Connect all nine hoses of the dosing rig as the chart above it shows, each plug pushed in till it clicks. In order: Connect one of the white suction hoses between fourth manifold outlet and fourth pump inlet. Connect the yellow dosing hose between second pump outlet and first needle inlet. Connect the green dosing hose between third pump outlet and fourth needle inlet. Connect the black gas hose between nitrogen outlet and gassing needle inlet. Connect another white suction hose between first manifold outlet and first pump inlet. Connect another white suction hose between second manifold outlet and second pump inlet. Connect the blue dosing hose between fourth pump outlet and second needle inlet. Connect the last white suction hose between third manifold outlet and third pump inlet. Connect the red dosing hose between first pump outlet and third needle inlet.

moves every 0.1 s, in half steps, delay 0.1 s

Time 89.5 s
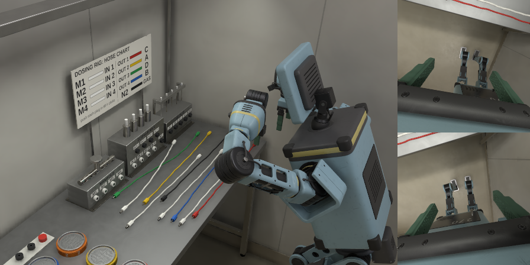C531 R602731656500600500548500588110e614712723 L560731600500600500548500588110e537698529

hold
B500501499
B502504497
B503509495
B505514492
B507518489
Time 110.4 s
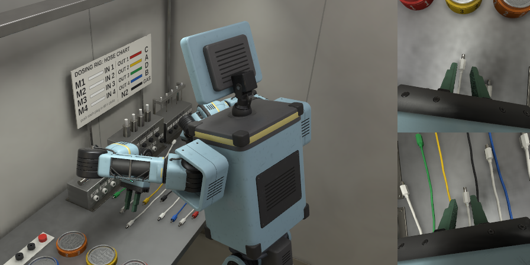C531 R512795695524586545588500453027e568731703 L445795578487585449415517551027e423714544

hold
R500500500500500502500
hold
hold
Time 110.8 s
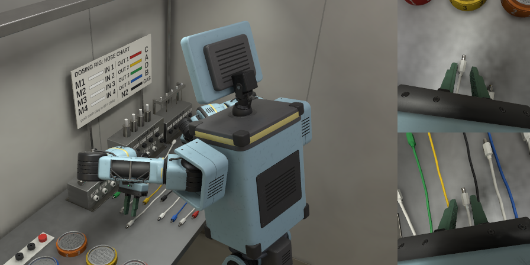C531 R513797696524587544587500451027e568732703 L445797578489585448415519548027e423714544

R501522504 L501520496500500498500
R505544507 L504540489
R507546505 L504542487
R503530505 L502530491
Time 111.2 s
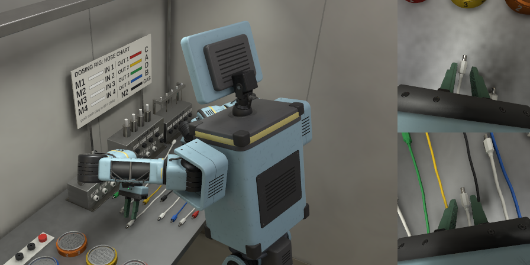C531 R514803697525587544587500451027e568735702 L446803576490585448415520548027e423718544

R502516502 L501516496
R500506500 L502506498500498500500
hold
R500500500500500500473 L500500500500500500473
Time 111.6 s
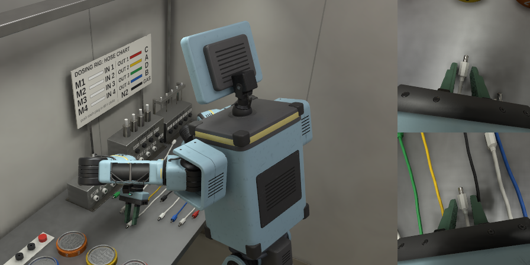C531 R514806697524587544587500451027e569736702 L446806575490585448414519548027e423719544

hold
hold
hold
R500496500 L500496502
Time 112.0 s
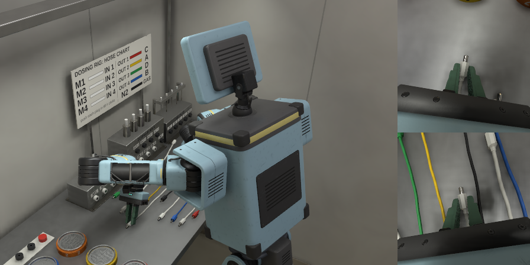C531 R514806697524587544587500451015e569736702 L446806575490585448414519548016e423719544

R497476496 L503474505
R495456493e495476507 L504456507
R496466493 L503466505
R499488496 L502488502
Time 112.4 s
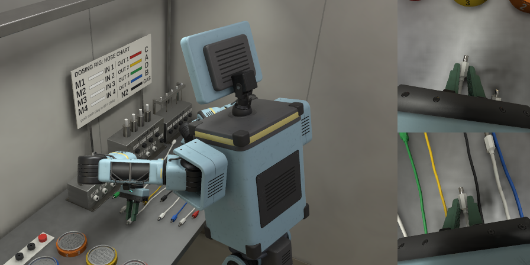C531 R513800696524587544587501451015e568733703 L447800576490585448414519548016e422716544

hold
hold
R509482496 L512482498
R521464492 L525464495502498502500
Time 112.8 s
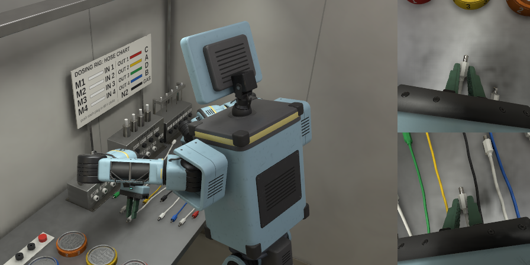C531 R514800696525587544587500451015e569733703 L447799576490585448414520548016e422716544

R542456487500498500500 L549456490
R562462482 L570462482500498502500e501484514
R569478480500498500500 L581478478501498504500
R570492482500498498500e553492512 L587492474501496504500
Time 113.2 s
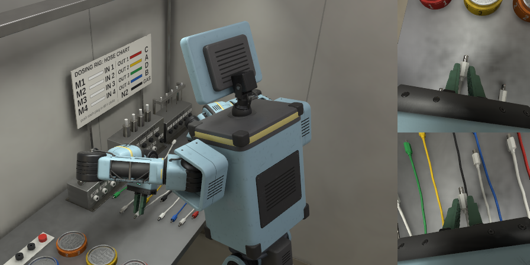C531 R522792693524587544588501452015e575730706 L457791574489585449414517547016e422713544

R568504484498498498500e553494508 L589504474500496502500
R568510484498498500500 L585512475502498502500
R564536485500496498500 L573536475502498502500
R553556489 L555556481
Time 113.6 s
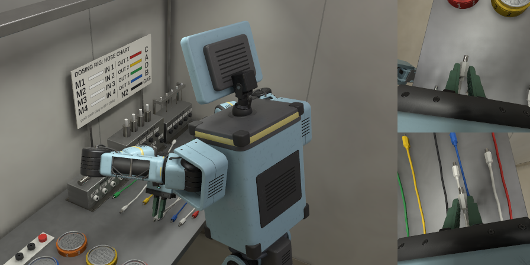C531 R537792690523587544589500454015e587729708 L476791569488586450412514546016e424716554

R536560495 L532560487500498500500
R518550498 L515550495
R506536499 L505534497
R500522500e498504498 L502522498
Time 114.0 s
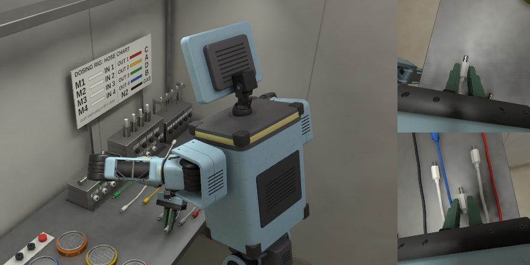C531 R546803688523586545589500455015e593735707 L484803566488586450412514545016e427727560

Re496498501 L500510500
hold
hold
hold
